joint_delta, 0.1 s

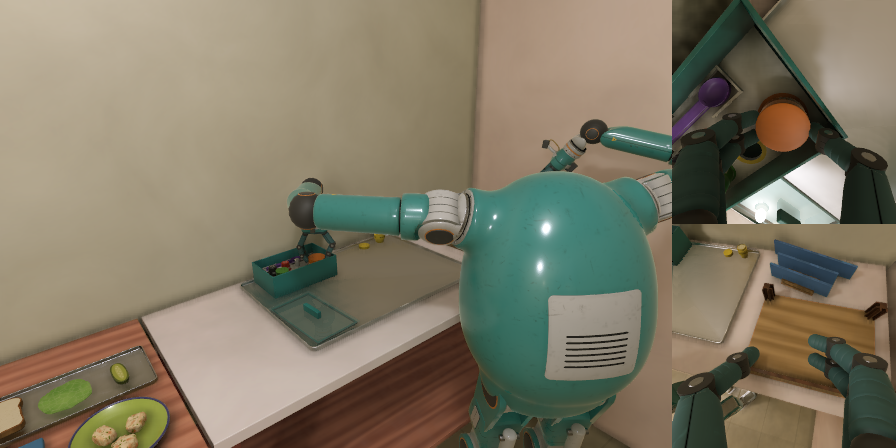R joints 68 82 -41 117 -82 62 -86, 476 -192 256, 41 49 -77, 76 -65 0, 53, tips 0 -36 145, 12 34 147, -12 35 147. L joints 46 87 -42 82 -88 84 -93, 427 545 73, 1 1 -100, -16 -99 -1, 50, tips 0 34 145, 12 -34 147, -12 -33 147. Torso joints 486. Base. Camera -920 487 689, 94 -1 -35, -3 -100 -6

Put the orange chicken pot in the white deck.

R500500500500500500500499t500501500i500500500m500499500 L500501500501500500500508t500505500i500495500m500495500 B500500500
